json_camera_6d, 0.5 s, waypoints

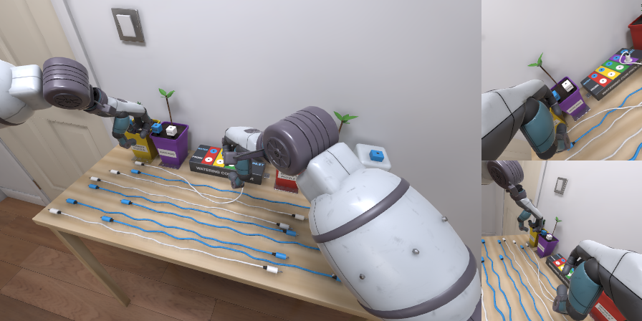R -26 27 547, -28 65 71, -27 -76 59, 13, tips 24 35 133, 26 81 135, 9 54 93. L -325 -61 708, -5 75 66, -37 60 -71, 10, tips 25 -37 133, 26 -80 135, 9 -54 93. Base. Camera 578, 2 -76 -65
{"right": {"position": [-0.026, 0.027, 0.547], "rotation": [-0.923, 0.025, -0.384, -0.266, -0.761, 0.591], "gripper": 0.013, "thumb": [0.024, 0.035, 0.133], "index": [0.026, 0.081, 0.135], "middle": [0.009, 0.054, 0.093]}, "left": {"position": [-0.325, -0.061, 0.708], "rotation": [0.929, 0.280, -0.242, -0.366, 0.597, -0.714], "gripper": 0.010, "thumb": [0.025, -0.037, 0.133], "index": [0.026, -0.080, 0.135], "middle": [0.009, -0.054, 0.093]}, "base": [0.000, 0.000, 0.000]}

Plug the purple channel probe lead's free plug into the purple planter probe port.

{"right": {"position": [-0.170, -0.022, 0.564], "rotation": [-0.848, -0.186, -0.497, -0.195, -0.762, 0.618], "gripper": 0.013, "thumb": [0.024, 0.035, 0.133], "index": [0.026, 0.081, 0.135], "middle": [0.009, 0.054, 0.093]}, "left": {"position": [-0.464, -0.049, 0.746], "rotation": [0.952, 0.215, -0.217, -0.303, 0.572, -0.762], "gripper": 0.010, "thumb": [0.025, -0.036, 0.133], "index": [0.026, -0.080, 0.136], "middle": [0.009, -0.054, 0.094]}, "base": [0.000, 0.000, 0.000]}
